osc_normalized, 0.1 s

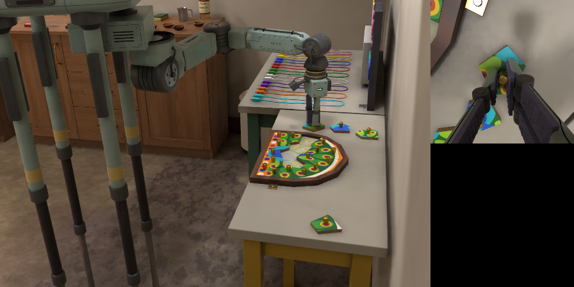R 711 120 31, 0 0 -100, -16 99 0, 10. Base. Camera 447 -1404 707, -4 90 -44, 100 2 -5

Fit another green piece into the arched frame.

[-0.001, -0.003, 0.059, 0.000, 0.000, -0.007, 1.00, 0.000, 0.000, 0.000]
